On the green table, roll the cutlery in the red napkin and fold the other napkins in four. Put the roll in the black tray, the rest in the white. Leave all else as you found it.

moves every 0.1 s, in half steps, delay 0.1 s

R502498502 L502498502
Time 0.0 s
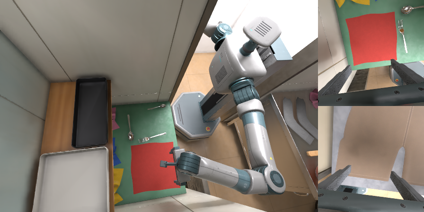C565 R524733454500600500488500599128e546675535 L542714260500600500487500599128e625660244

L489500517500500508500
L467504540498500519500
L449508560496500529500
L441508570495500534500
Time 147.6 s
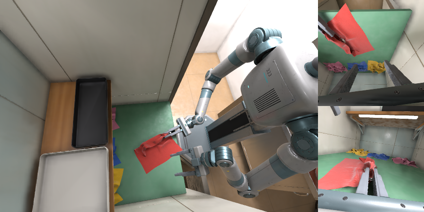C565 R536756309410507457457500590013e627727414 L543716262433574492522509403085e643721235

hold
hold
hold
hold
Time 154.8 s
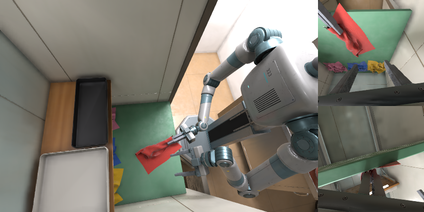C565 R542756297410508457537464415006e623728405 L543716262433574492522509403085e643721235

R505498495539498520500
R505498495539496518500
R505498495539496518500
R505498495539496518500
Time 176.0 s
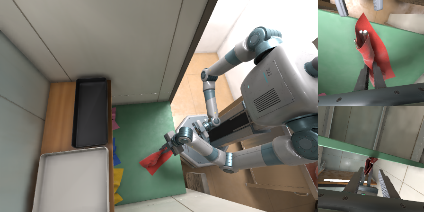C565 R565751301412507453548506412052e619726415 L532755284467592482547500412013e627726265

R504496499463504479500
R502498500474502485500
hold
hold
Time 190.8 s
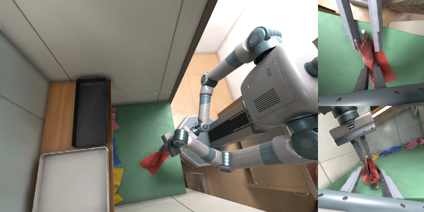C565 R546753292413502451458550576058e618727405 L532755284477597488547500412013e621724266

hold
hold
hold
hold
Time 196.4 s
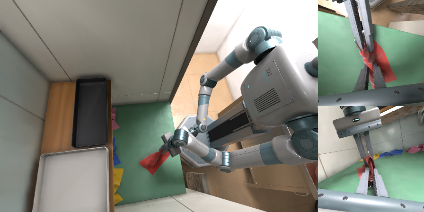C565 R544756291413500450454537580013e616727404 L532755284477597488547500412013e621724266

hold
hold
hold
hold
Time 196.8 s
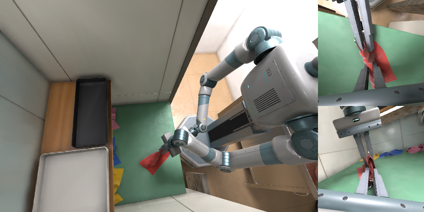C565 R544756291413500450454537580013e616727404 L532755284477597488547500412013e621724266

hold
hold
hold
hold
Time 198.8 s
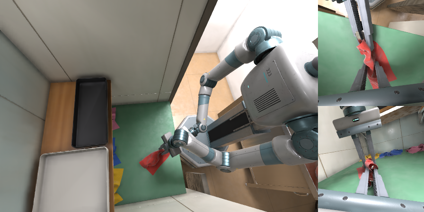C565 R544756291413500450454537580013e616727404 L532755284477597488547500412025e621724266

hold
hold
hold
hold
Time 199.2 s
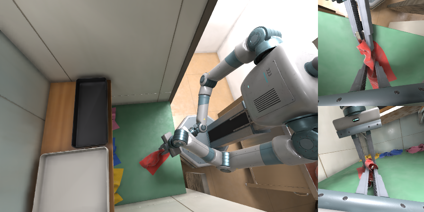C565 R544756291413500450454537580013e616727404 L532755284477597488547500412025e621724266

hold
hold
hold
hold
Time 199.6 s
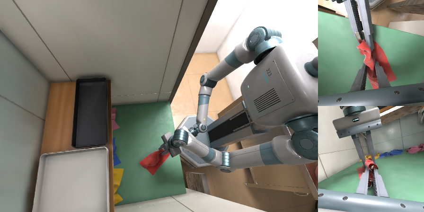C565 R544756291413500450454537580013e616727404 L532755284477597488547500412025e621724266

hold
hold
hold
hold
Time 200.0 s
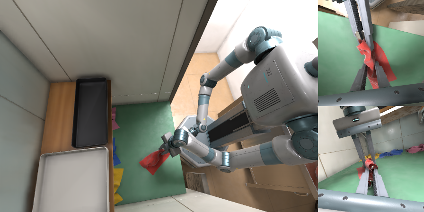C565 R544756291413500450454537580013e616727404 L532755284477597488547500412025e621724266

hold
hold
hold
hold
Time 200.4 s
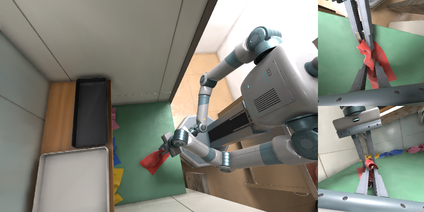C565 R544756291413500450454537580013e616727404 L532755284477597488547500412025e621724266

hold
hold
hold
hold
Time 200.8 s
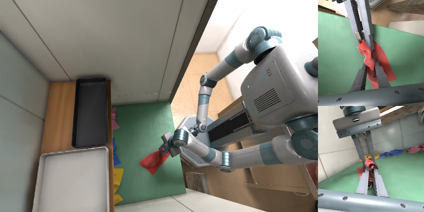C565 R544756291413500450454537580013e616727404 L532755284477597488547500412025e621724266

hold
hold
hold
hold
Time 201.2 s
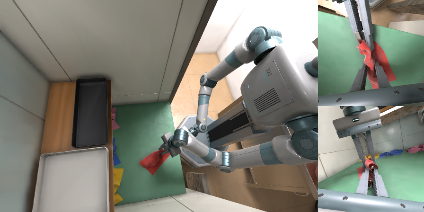C565 R544756291413500450454537580013e616727404 L532755284477597488547500412025e621724266

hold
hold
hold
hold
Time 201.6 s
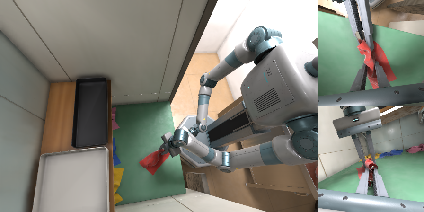C565 R544756291413500450454537580013e616727404 L532755284477597488547500412025e621724266

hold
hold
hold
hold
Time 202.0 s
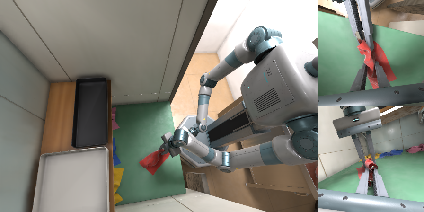C565 R544756291413500450454537580013e616727404 L532755284477597488547500412025e621724266

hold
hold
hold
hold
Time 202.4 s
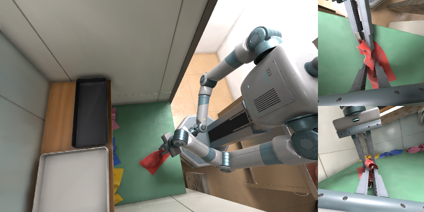C565 R544756291413500450454537580013e616727404 L532755284477597488547500412025e621724266

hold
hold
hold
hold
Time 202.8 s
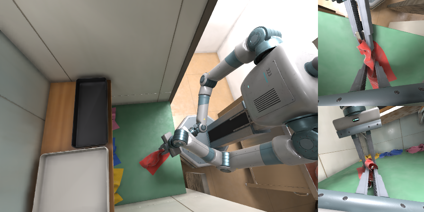C565 R544756291413500450454537580013e616727404 L532755284477597488547500412025e621724266

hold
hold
L502498502500500500525
hold
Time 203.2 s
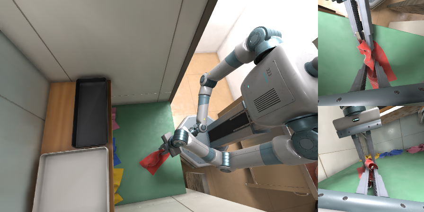C565 R544756291413500450454537580013e616727404 L532755284477597488547500412028e621724266

hold
hold
L500494500
L500488500
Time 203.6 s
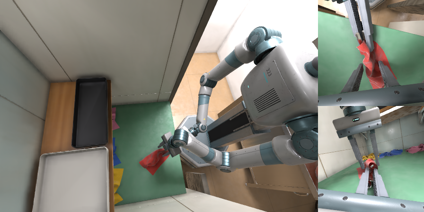C565 R544756291413500450454537580013e616727404 L532755284477597488547500412050e621724266

L500474498500500500510
L498458498e479494507
L498450498500500500512
L500458498
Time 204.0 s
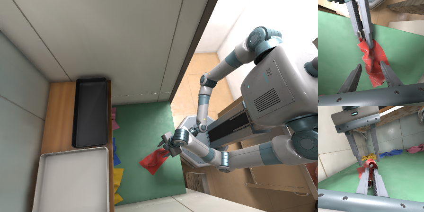C565 R544756291413500450454537580013e616727404 L532750284477597488547500412070e619723266

L495462503498500502500e470486465
L491466506501502504500e443460385
L502474498500500500500e431438337
L512482487e445442364
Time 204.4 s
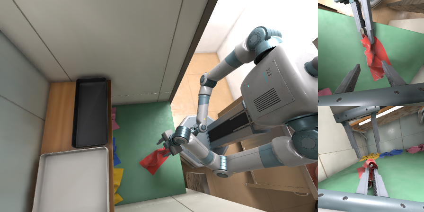C565 R544756292413500450454537580013e616727404 L530743285475596488546501411070e613721260

L514480487500500498507e471462422
L512462489501504512500e500482453
R503498504 L511446485501506524508
L516440478501508533500
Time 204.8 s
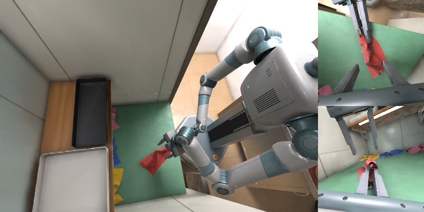C565 R544756291413500450454537580013e616727404 L532738282472595487546502411085e606713241

L517440474499510535507
L519442474497510535500
L519442475499510535508
L520440477499510535500e558492445
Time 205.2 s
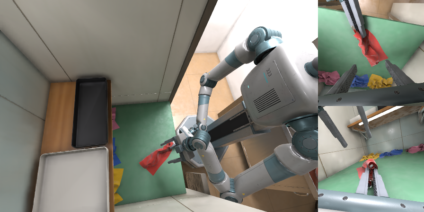C565 R544756291413500450454537580013e616727404 L535728278451587489539511408100e614712231

L518444478499510533500e555492450
L513462485e538494467
L507480494e515496485
L502494502498500502500e504498497
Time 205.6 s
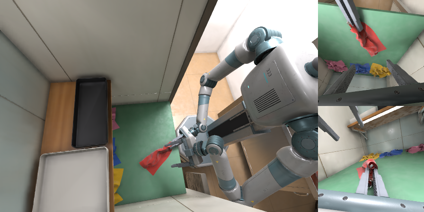C565 R544756291413500450454537580013e616727404 L538719274437577492532516407100e624710221

hold
hold
L502498502500500500500
hold
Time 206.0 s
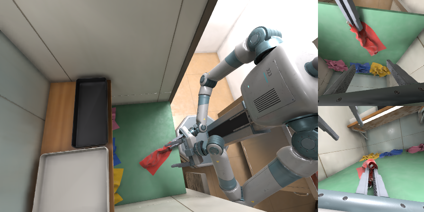C565 R544756291413500450454537580013e616726404 L538719274436576491532516407100e624710221

hold
hold
hold
hold
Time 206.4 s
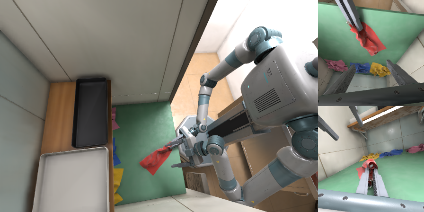C565 R544756291413500450454537580013e616726404 L538719274436577492532516407100e624710221

hold
hold
hold
hold
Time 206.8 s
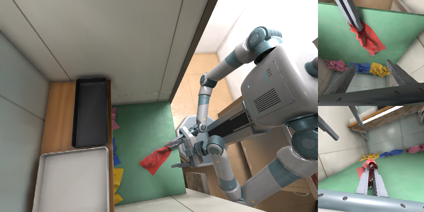C565 R544756291413500450454537580013e616726404 L538719274436577492532516407100e624710221

hold
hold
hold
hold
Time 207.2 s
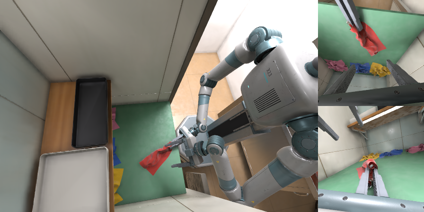C565 R544756291413500450454537580013e616726404 L538719274436577492532516407100e624710221

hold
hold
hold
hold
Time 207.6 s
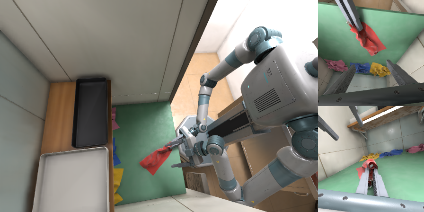C565 R544756291413500450454537580013e616726404 L538719274436577492532516407100e624710221

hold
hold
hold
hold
